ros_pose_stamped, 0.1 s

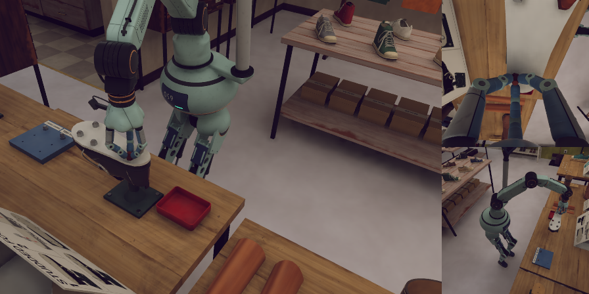R 523 302 981, -1 0 -100, -96 27 1, 11, tips 0 -13 147, 11 7 147, -12 7 147. Base. Camera 946 901 1561, -64 -47 -61, -63 77 6
pose: {position: {x: 0.5229, y: 0.3020, z: 0.9810}, orientation: {x: 0.604, y: -0.797, z: -0.003, w: 0.002}}
gripper: {position: 0.0106}
thumb: {thumb_x: 0.0000, thumb_y: -0.0132, thumb_z: 0.1466}
index: {index_x: 0.0109, index_y: 0.0070, index_z: 0.1466}
middle: {middle_x: -0.0120, middle_y: 0.0068, middle_z: 0.1467}
base: {forward: 0.0000, left: 0.0000, turn_left: 0.000}

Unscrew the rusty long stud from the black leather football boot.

pose: {position: {x: 0.5229, y: 0.3020, z: 0.9830}, orientation: {x: 0.393, y: -0.920, z: -0.003, w: 0.005}}
gripper: {position: 0.0164}
thumb: {thumb_x: 0.0000, thumb_y: -0.0162, thumb_z: 0.1466}
index: {index_x: 0.0141, index_y: 0.0077, index_z: 0.1467}
middle: {middle_x: -0.0143, middle_y: 0.0082, middle_z: 0.1468}
base: {forward: -0.0001, left: -0.0001, turn_left: 0.000}
